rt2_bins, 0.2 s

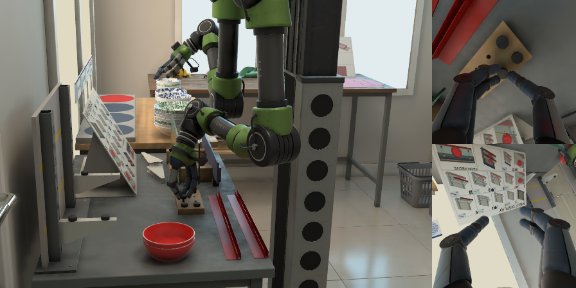R 274 -433 286, 64 55 -53, -46 83 31, 52, tips 0 -35 145, 12 34 147, -12 34 147. L 244 10 6, 0 0 -100, 78 63 0, 11, tips 0 15 145, 12 -14 146, -12 -13 147. Base. Camera 395 1522 591, -15 -95 -28, -99 15 2

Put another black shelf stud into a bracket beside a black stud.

0 128 128 128 128 128 128 150 128 128 128 128 128 128 128 128 128 140 126 144 128 128 128 255 128 129 128 128 128 128 128 127 128 128 128 128
